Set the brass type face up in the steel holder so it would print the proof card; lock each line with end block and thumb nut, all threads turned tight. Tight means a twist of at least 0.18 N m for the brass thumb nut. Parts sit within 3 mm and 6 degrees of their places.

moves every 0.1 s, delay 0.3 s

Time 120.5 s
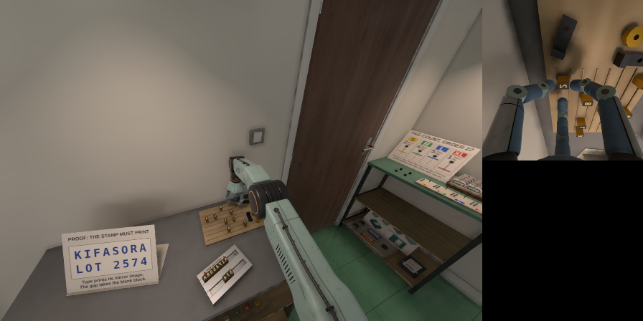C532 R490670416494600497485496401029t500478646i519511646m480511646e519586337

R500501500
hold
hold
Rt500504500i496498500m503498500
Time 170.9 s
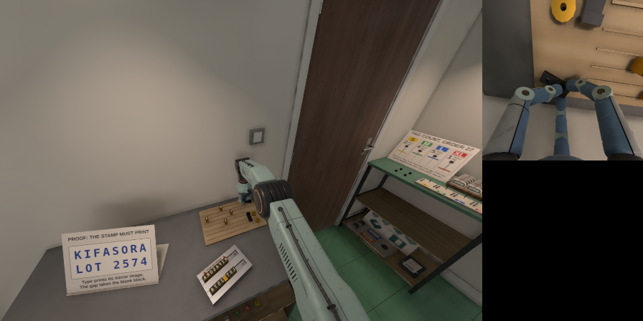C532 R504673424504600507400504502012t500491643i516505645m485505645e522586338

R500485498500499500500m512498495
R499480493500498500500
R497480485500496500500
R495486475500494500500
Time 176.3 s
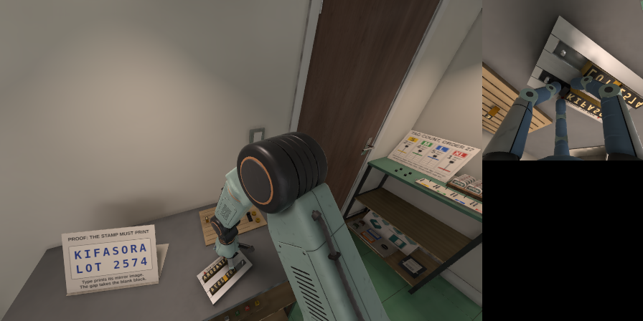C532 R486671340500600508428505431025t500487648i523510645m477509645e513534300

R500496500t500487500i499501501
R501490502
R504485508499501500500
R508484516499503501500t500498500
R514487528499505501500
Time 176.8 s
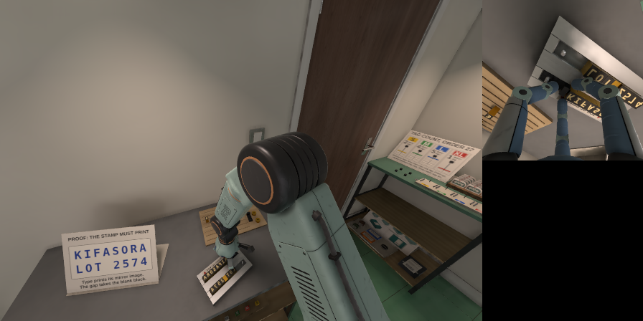C532 R486670341500600508428505431032t500479647i522512646m478512646e514532299

R519492539499506500500
R523497547498507500500
R525499551498508500500
R527500554498509500500
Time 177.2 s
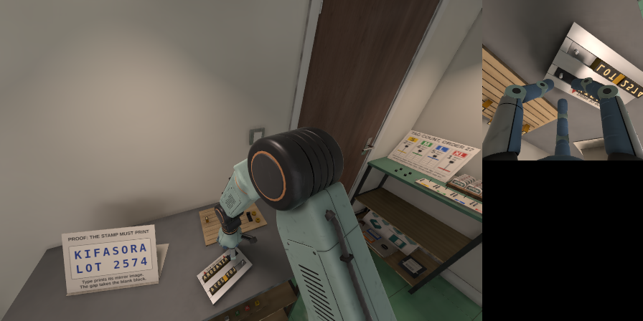C532 R491664350499600507424504435034t500475647i522512647m478512646e519532302

R527501554499509500500
R527502554499509500500
R526503552499509500500
R524506547499508500500
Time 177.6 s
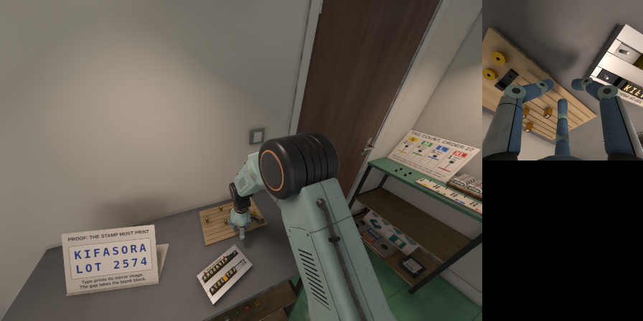C532 R502663372500600503417502445034t500475647i522512647m478512646e524540313

R521507541499507500500
R515507530499505500500
R510506521500503500500
R504504510
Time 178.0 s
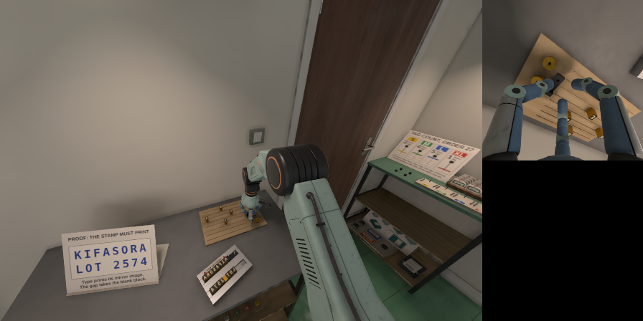C532 R513665393500600500410500456034t500475647i522512647m478512646e528553325

R501501504501501499500
hold
R500500500500500500500
hold
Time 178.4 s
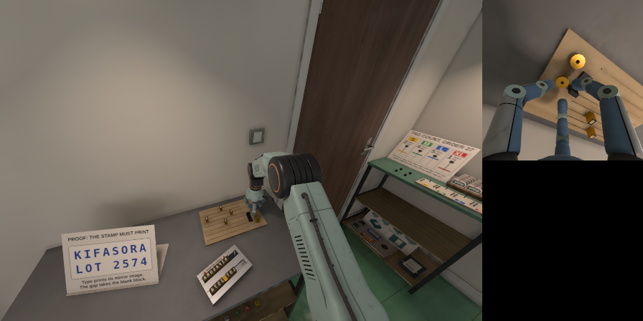C532 R517667401500600500409500459034t500475647i522512647m478512646e530558329

hold
hold
R500503498
R501507498500499500500
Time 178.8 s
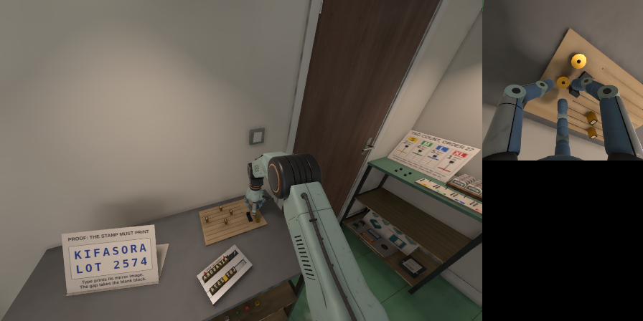C532 R517667401500600500409500460034t500475647i522512647m478512646e530558329

R501512498
R501514499500499500500
R500512500
R500509500
R500505500
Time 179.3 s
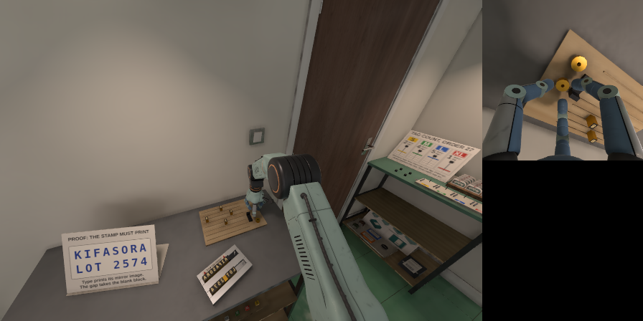C532 R517671400500600500409500459034t500475647i522512647m478512646e529559330

hold
hold
Rt500505500i496498500m504498500
hold
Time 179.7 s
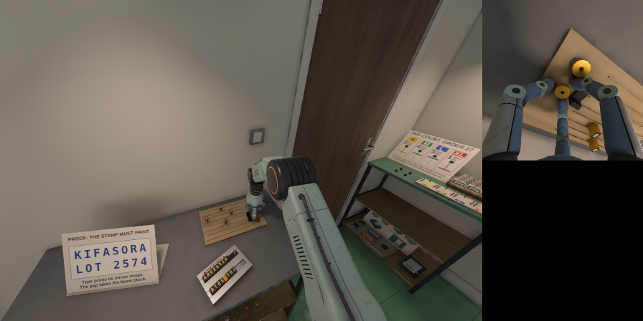C532 R517674400500600500409500458034t500475647i522512647m478512646e529561330

Rt500505500i495498500
Rt500505500i495497500m504498500
Rt500505500i496497500m504498500
Rt500501500i498498500
Rt500504498i495497497m504498498
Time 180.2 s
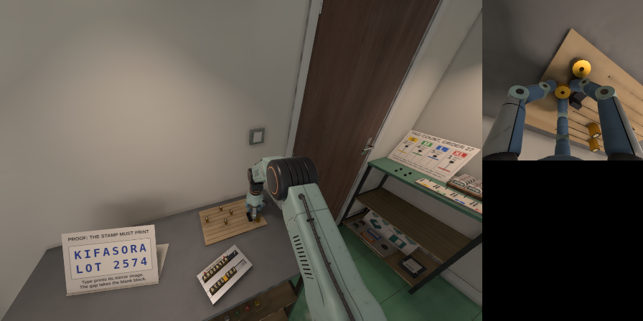C532 R517674400500600500409500458023t500481647i517510647m482510646e529561330

Rt500508496i490494494m509495495
R500500500t500512494i485492492m513492493
R500495500i486492493
R500488499
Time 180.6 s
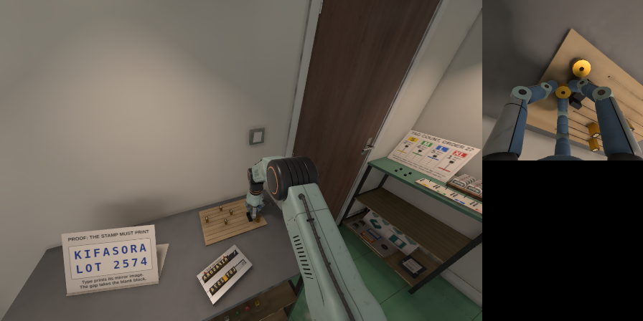C532 R517674400500600500409500458020t500483647i515509646m483510646e529561330

R498482496500499500500t500510495
R496480492500497500500
R492483482500493500500
R487489471500488500500
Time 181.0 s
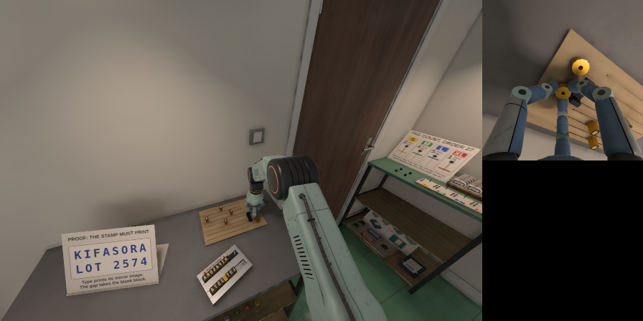C532 R517671400500600500409500458019t500483646i515509646m484509646e529558329

R482495461500484500500
R478499453500481500500
R477500449499480500500
R477500449499479500500
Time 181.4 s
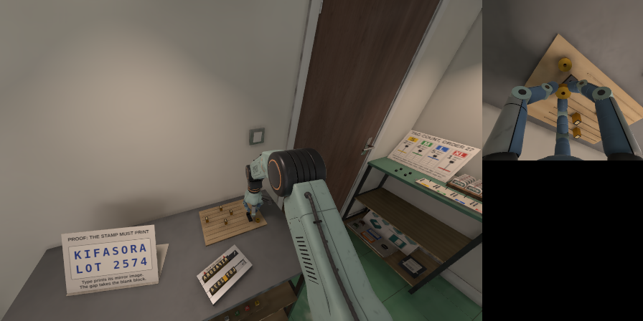C532 R513665391500600501416500446019t500483646i515509646m484509646e527548321

R477500449499479500500
R476501448499479500500
R478502453500481500500
R482503460500484500500
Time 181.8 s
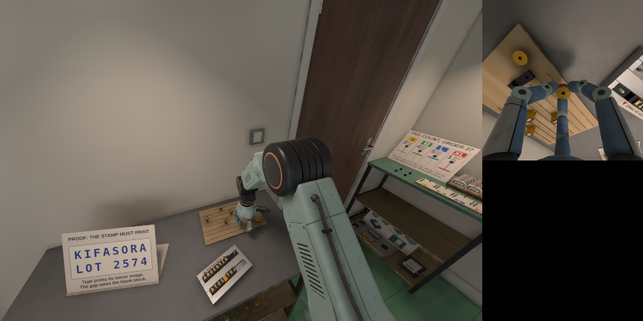C532 R501665366500600500439500421019t500483646i515509646m484509646e522538310

R487502471499488500500
R492502481499493501500
R496502490499496501500
R498500497
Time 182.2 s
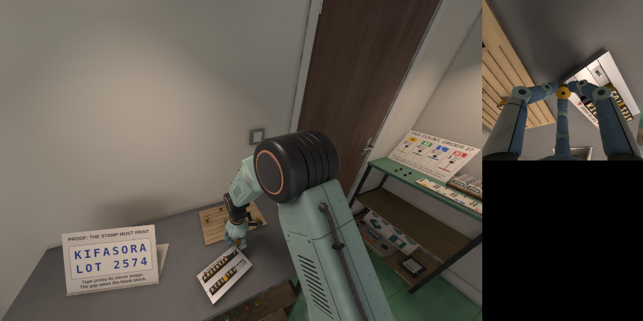C532 R494666350501600501458501409019t500484646i515509646m484509646e518533303

Rt500509496m513493493
R500500500
hold
hold
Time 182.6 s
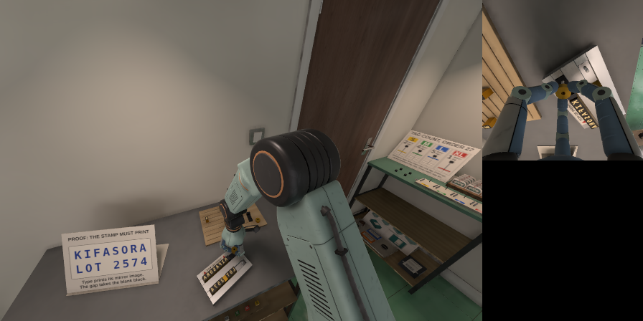C532 R492666346500600500463500407019t500483646i515509646m484509646e518533302

hold
R500501500
R501503501
R501505501
R501505500
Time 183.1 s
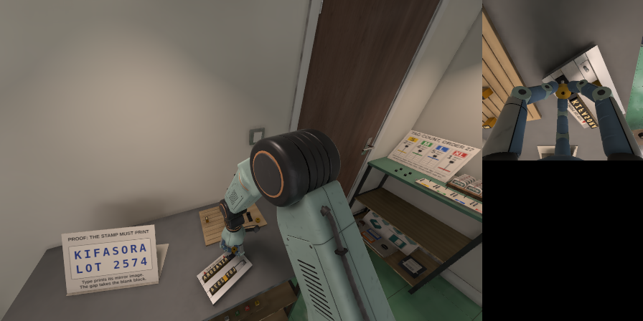C532 R492667346500600500463500407019t500483646i515509646m484509646e518533302

R500505500
R500505500
R500504500
R500504500
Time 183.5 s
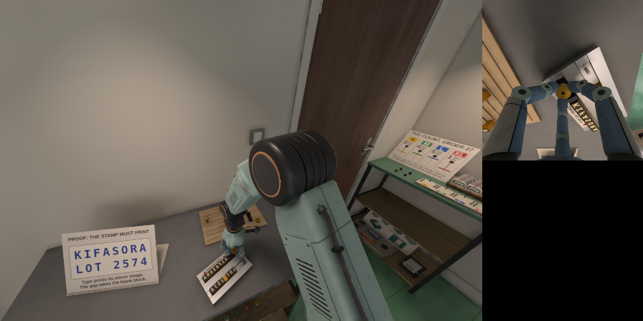C532 R492669346500600500463500407019t500483646i515509646m484509646e517534303

R500503500
R500502500
R500502500
R500502500
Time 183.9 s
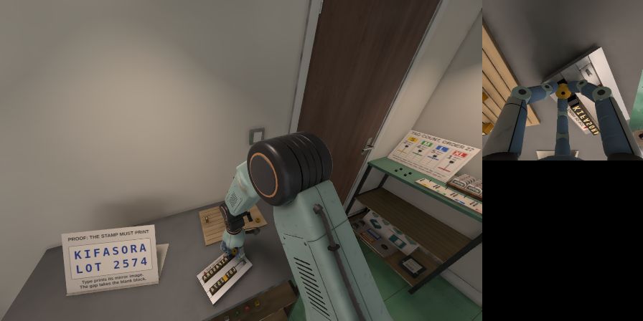C532 R492670346500600500463500407019t500483646i515509646m484509646e517535304

R500501500
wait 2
R500501500500505500500
R500501500500512500500
R500501500500526499500
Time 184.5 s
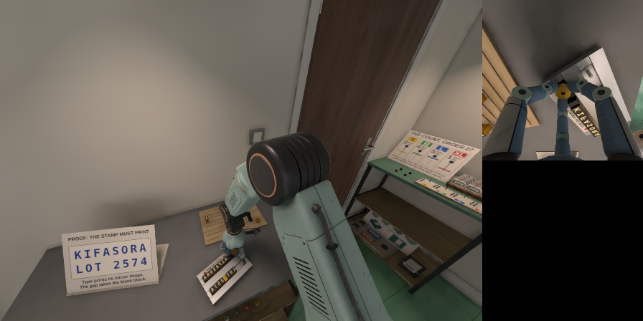C532 R492671346500600500463500407019t500483646i515509646m484509646e516535305

R500501499500540499500
R500501499500548500500i485494493
R501500499500550500500
R500500499500553500500
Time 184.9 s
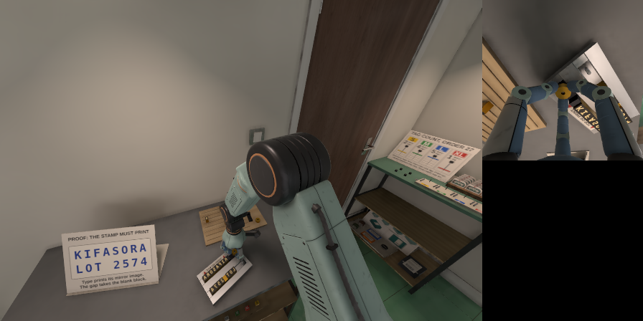C532 R492671346500600500439500421019t500483646i516508646m485510646e516535304

R500501499500553500500
R500501499500551500500
R500501499500552500500i485495493m512491494
R500501499500552499500
